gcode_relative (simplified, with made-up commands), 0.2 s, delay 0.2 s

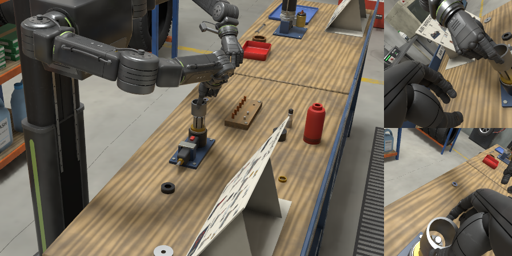R 378 132 162, -25 -10 -96, -36 93 0, 28, tips 13 12 104, 13 66 105, 5 38 53, -8 35 47, -18 35 43. L 399 277 217, 7 -16 -98, -67 72 -17, 20, tips 13 -23 105, 19 -56 106, 6 -56 106, -9 -34 55, -18 -33 50. Base. Camera 1070 -1224 920, -41 77 -49, 87 48 4

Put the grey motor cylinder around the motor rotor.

T1 G91 G1 X0.0 Y0.0 Z0.0 A0.0 B0.0 C0.0 S12.5
